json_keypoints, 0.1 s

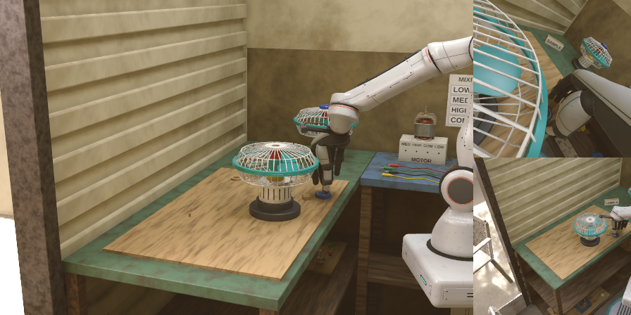R 387 -299 910, -1 0 -100, 13 -99 0, 63, tips 21 24 177, 30 108 178, 5 109 178, -18 109 173, -39 112 155. Camera 665 1515 1490, -1 -96 -26, -100 1 0
{"arm": {"points": [388.4, -299.2, 1030.1, 382.1, -257.8, 910.3, 392.8, -339.8, 910.0], "thumb": [21.3, 24.5, 176.7], "index": [30.2, 108.4, 178.5], "middle": [5.4, 108.5, 178.1], "ring": [-17.7, 109.1, 172.8], "little": [-38.8, 111.7, 155.1]}}

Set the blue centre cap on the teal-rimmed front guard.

{"arm": {"points": [388.5, -299.3, 1013.8, 382.4, -258.0, 893.9, 393.0, -340.0, 893.6], "thumb": [21.5, 24.5, 176.8], "index": [30.2, 108.5, 178.5], "middle": [5.4, 108.7, 178.2], "ring": [-17.7, 108.5, 172.7], "little": [-38.7, 111.6, 155.0]}}
